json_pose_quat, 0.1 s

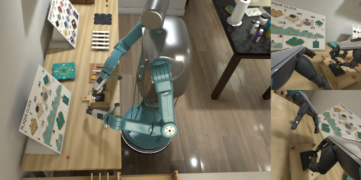R 393 126 51, 0 0 -100, 76 65 0, 11, tips 18 28 107, 18 64 108, 6 44 63. L 391 237 62, 1 -79 -62, -100 -1 0, 96, tips 15 12 123, 21 -106 124, 4 -106 125. Base. Camera 313 1066 1333, -9 -60 -79, -100 4 8
{"right": {"position": [0.393, 0.126, 0.051], "rotation": [0.001, 0.417, 0.909, 0.002], "gripper": 0.011, "thumb": [0.018, 0.028, 0.107], "index": [0.018, 0.064, 0.108], "middle": [0.006, 0.044, 0.063]}, "left": {"position": [0.391, 0.237, 0.062], "rotation": [0.307, 0.639, -0.632, 0.312], "gripper": 0.096, "thumb": [0.015, 0.012, 0.123], "index": [0.021, -0.106, 0.124], "middle": [0.004, -0.106, 0.125]}, "base": [0.000, 0.000, 0.000]}

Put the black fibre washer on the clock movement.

{"right": {"position": [0.394, 0.124, 0.049], "gripper": 0.000, "thumb": [0.018, 0.032, 0.105], "index": [0.019, 0.059, 0.106]}}
